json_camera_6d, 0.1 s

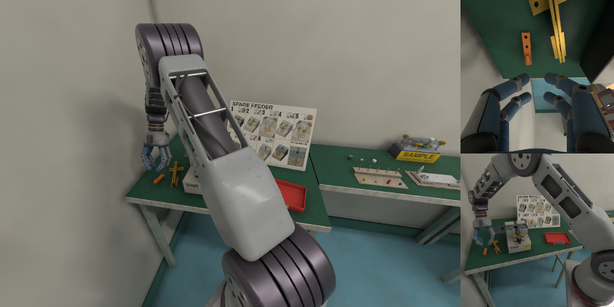R -310 54 734, -8 98 20, 99 11 -14, 23, tips 18 -20 147, 18 20 147, -18 18 146, -18 -18 146. Base. Head -50 37. Camera 1388, 0 -80 -60
{"arm": {"position": [-0.310, 0.054, 0.734], "rotation": [0.153, -0.187, 0.970, 0.985, 0.107, -0.135], "gripper": 0.023, "thumb": [0.018, -0.020, 0.147], "index": [0.018, 0.020, 0.147], "middle": [-0.018, 0.018, 0.146], "ring": [-0.018, -0.018, 0.146]}, "base": [0.000, 0.000, 0.000], "head": [-0.881, 0.642]}

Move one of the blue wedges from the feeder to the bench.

{"arm": {"position": [-0.255, 0.010, 0.725], "rotation": [0.154, -0.183, 0.971, 0.985, 0.104, -0.137], "gripper": 0.023, "thumb": [0.018, -0.020, 0.147], "index": [0.018, 0.020, 0.146], "middle": [-0.018, 0.019, 0.146], "ring": [-0.018, -0.019, 0.147]}, "base": [0.000, 0.000, 0.000], "head": [-0.880, 0.642]}
